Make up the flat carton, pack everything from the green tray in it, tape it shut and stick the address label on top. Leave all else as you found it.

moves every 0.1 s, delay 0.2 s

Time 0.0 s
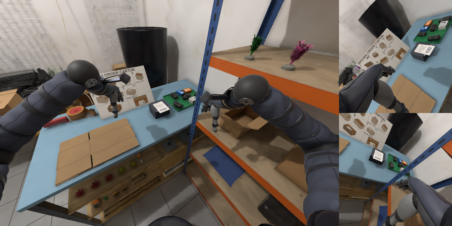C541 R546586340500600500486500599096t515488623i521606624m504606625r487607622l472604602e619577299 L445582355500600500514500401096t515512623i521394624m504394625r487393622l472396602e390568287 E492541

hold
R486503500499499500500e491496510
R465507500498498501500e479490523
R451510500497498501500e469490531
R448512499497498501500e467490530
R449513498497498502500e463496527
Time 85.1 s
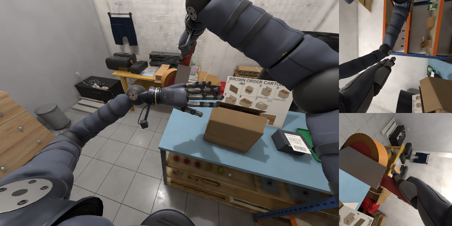C543 R533539382563563545430521569000t565596579i522546582m505545577r488543572l471545568e576529296 L531568336582542538443556560029t555396574i527356597m505347602r482355598l461379588e410595313 E517543

R511498501502512495500e489490497 L528512504489488503500
R511499501503512495500e489496500 L529512505489488503500
R510501502502511496500e489499501 L528513507488487503500
R511502501502511496500e490500501 L528514509488486503500
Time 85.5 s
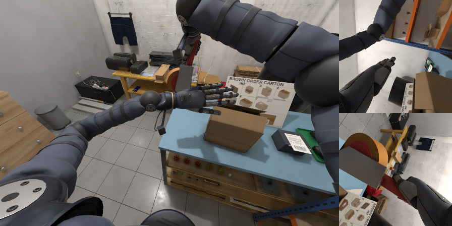C543 R538539382576555534447523582000t565596579i522546582m505545577r488543572l471545568e572523295 L543574339572553544431562538029t555396574i527356597m505347602r482355598l461379588e417591320 E517543

R510501500502511496500e490500500 L528514509488486503500
R510501500502510496500 L528515508488487504500
R510501500502510496500 L528515508488488504500
R510503500502510496500 L528516509487488503500
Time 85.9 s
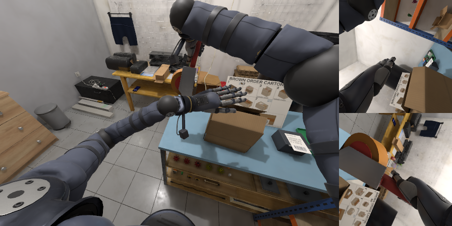C543 R543540382584548524462523589000t565596579i522546582m505545577r488543572l471545568e567523295 L554579342562563546424563515029t555396574i527356597m505347602r482355598l461379588e436603319 E517543

R510503500503510496500 L528517510487488503500
R510503499502509496500 L528517509487488504500e537501497
R510503499502509497500 L527517509487488504500
R510504499502509497500 L527516510487489504500
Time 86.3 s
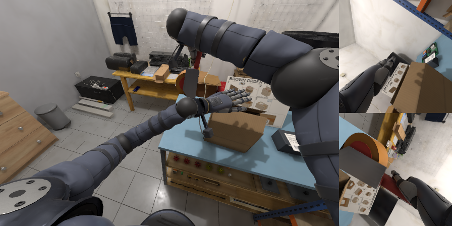C543 R548541382591541512478522595000t565596579i522546582m505545577r488543572l471545568e562525296 L566586346551575543421560489029t555396574i527356597m505347602r482355598l461379588e455608317 E517543

R510504499502509497500e493512504 L528517510487489504500
R510504499502509497500 L528518510487489503500
R510505498502508497500 L527518509487490503500e529487500
R509504498502507497500 L525517509488491504500e522478507
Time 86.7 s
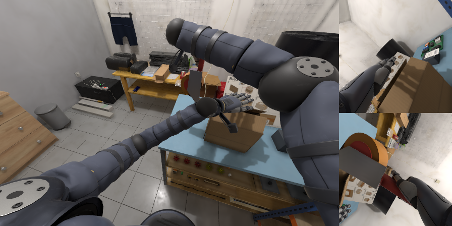C543 R553543382594534498494520598000t565596579i522546582m505545577r488543572l471545568e559528297 L579595351539586533422550461029t555396574i527356597m505347602r482355598l461379588e471607316 E517543

R504502499501505498500 L515510506493494502500e513484506
R500500499501502500500
hold
L499499499500500500500
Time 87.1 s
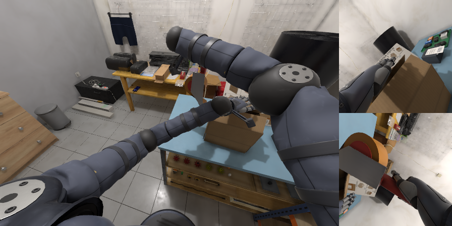C543 R556545381595530490505518598000t565596579i522546582m505545577r488543572l471545568e555531298 L587601353532592523426540446029t555396574i527356597m505347602r482355598l461379588e481600317 E517543

R501498499
hold
hold
R500498500 L500499500
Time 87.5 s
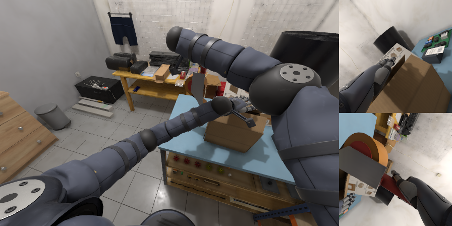C543 R556544381595530490504517598000t565596579i522546582m505545577r488543572l471545568e556531298 L587601353532592523426540446029t555396574i527356597m505347602r482355598l461379588e481600317 E517543

hold
R500499499
hold
hold
